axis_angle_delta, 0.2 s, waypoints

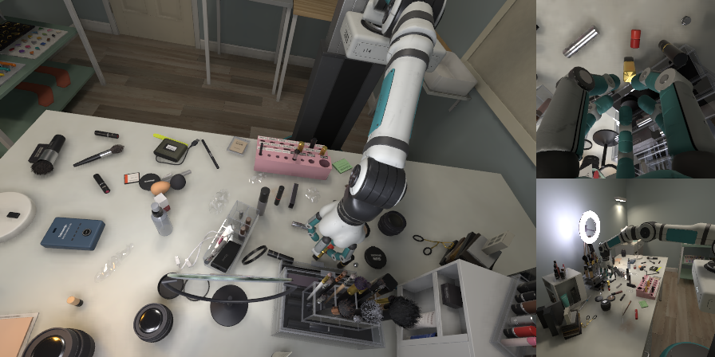R 779 -182 108, 1 0 -100, 99 -13 1, 33, tips 0 -24 146, 23 -7 146, 14 20 146, -15 20 146, -23 -8 146. Base. Camera 1022 -392 661, -60 8 -80, -5 99 14

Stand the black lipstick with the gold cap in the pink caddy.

position: 0.0 0.7 -2.2; rotation: 0.25 0.25 0.94 1.4; gripper: 3.3; index: 0.0 0.0 0.0; middle: 0.0 0.0 0.0; ring: 0.0 0.0 0.0; little: 0.0 0.0 0.0
base: 0.0 0.0 0.0
